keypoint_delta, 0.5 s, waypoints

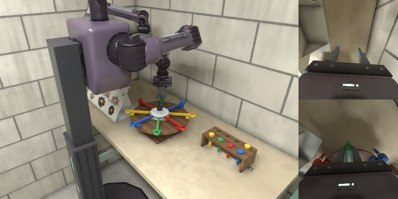R 73 612 1187, 0 100 0, 99 0 -13, 24. L -37 473 1434, 0 100 0, 84 0 55, 56. Base. Camera 743, 0 47 88, 100 1 0

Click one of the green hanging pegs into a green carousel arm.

R501499500482499505517499500 L500500500501500500500500501 B500500500
